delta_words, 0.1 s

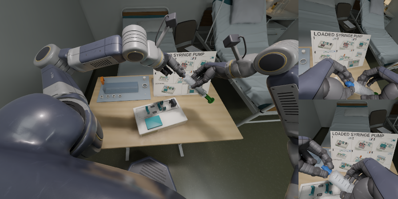R 191 325 324, -56 82 -7, 13 18 98, 25, tips 15 25 124, 21 65 125, 4 65 125, -12 64 122, -28 62 109. L 135 289 338, 77 59 -24, -4 -33 -94, 4, tips 16 -38 124, 24 -57 125, 7 -57 125, -10 -43 56, -22 -42 51. Base. Head 26 54. Camera 1495, 0 81 58, 100 0 0

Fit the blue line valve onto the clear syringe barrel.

R right 0 tipaway 0 close 15t501528490i499486496m500492497r500497499 L left 1 down 2 tipaway 14 cw 10 tipright 5 close 4t499484494i498508497m499508496r500500500l501501500 B500500500
